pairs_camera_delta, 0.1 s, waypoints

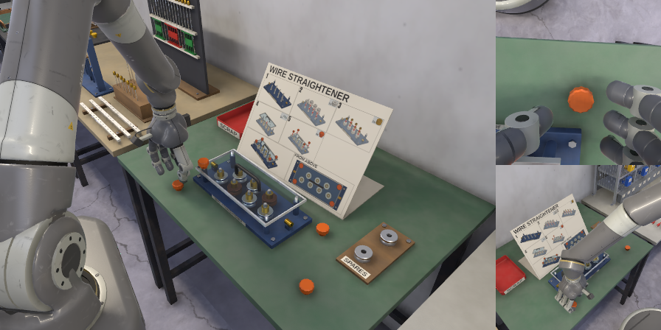R -200 13 1085, 4 80 60, -63 -45 63, 48, tips 0 -36 176, 30 34 178, 0 35 178, -30 34 178. Base. Camera 725, -4 -80 -60

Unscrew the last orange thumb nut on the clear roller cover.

position x=-1 y=-27 z=-20 rotation rx=+0.1 ry=+3.2 rz=+2.3 grip=+1 thumb thumb_x=+0 thumb_y=+0 thumb_z=+0 index index_x=+0 index_y=-1 index_z=-1 middle middle_x=+0 middle_y=+1 middle_z=+1 ring ring_x=+0 ring_y=+0 ring_z=+0
